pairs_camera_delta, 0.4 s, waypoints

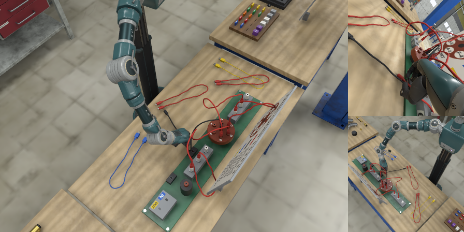R 39 129 1476, 17 55 82, 82 -54 19, 5, tips 18 32 107, 18 61 108, 6 43 74, -10 40 66, -22 39 59. Base. Camera 2181, -5 -53 -85

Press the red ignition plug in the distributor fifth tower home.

position x=-4 y=-4 z=+1 rotation rx=-3.0 ry=-6.4 rz=-9.6 grip=+1 thumb thumb_x=+0 thumb_y=-1 thumb_z=-1 index index_x=+0 index_y=+0 index_z=+0 middle middle_x=+0 middle_y=+0 middle_z=+0 ring ring_x=+0 ring_y=+0 ring_z=+0 little little_x=+0 little_y=+0 little_z=+0 | base forward=+0 left=+0 turn_left=+0.0
